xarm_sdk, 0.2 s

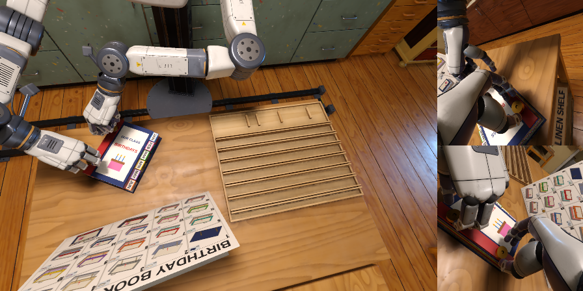R 658 -85 86, 0 0 -100, 11 99 0, 32, tips 14 23 125, 24 70 126, 6 70 125, -10 40 66, -21 39 60. L 540 -58 83, 0 0 -100, -84 54 0, 31, tips 15 -23 124, 24 -70 125, 6 -69 125, -10 -41 66, -22 -39 60. Base. Camera 815 269 656, -40 3 -92, -11 99 8
right.set_servo_cartesian([657.9, -85.0, 85.6, 179.9, 0.0, 173.5])
right.set_gripper_position(282)
right.move_thumb(14.4, 23.5, 124.6)
right.move_index(23.7, 70.3, 125.7)
right.move_middle(6.3, 70.3, 125.0)
right.move_ring(-9.7, 40.2, 65.7)
right.move_little(-21.4, 38.7, 59.8)
left.set_servo_cartesian([539.9, -58.1, 83.5, 179.9, 0.1, -122.9])
left.set_gripper_position(277)
left.move_thumb(15.0, -23.3, 124.5)
left.move_index(24.0, -69.8, 125.1)
left.move_middle(6.2, -69.5, 124.9)
left.move_ring(-9.8, -40.5, 65.8)
left.move_little(-21.6, -38.7, 59.6)
base.move(0.0, 0.0, 0.0)

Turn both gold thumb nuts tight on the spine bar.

right.set_servo_cartesian([656.8, -84.0, 84.6, 179.9, 0.0, 188.0])
right.move_thumb(14.7, 22.8, 124.6)
right.move_index(23.6, 70.2, 125.7)
right.move_middle(6.3, 70.2, 125.0)
right.move_little(-21.2, 38.7, 59.8)
left.set_servo_cartesian([539.9, -58.0, 83.6, 179.9, 0.0, -122.9])
left.set_gripper_position(276)
left.move_thumb(15.0, -23.4, 124.5)
left.move_index(24.1, -69.2, 125.1)
left.move_little(-21.4, -38.7, 59.7)
